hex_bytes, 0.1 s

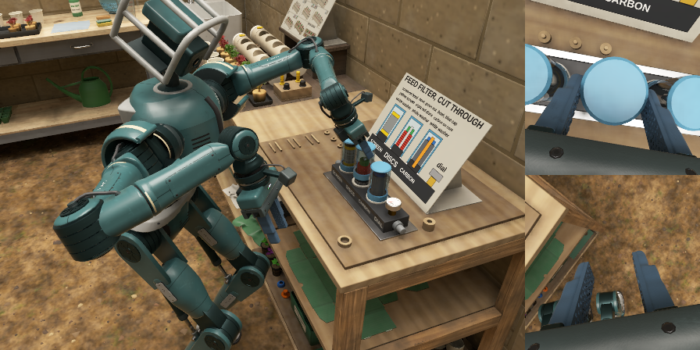R 6 597 689, 33 94 -12, -35 0 -94, 39. L 268 655 1103, 48 87 14, 29 0 -96, 56. Base. Camera 834, -2 55 83, 100 4 0

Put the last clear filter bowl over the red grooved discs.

800800800800800800A587F38008178008008008DC800800800
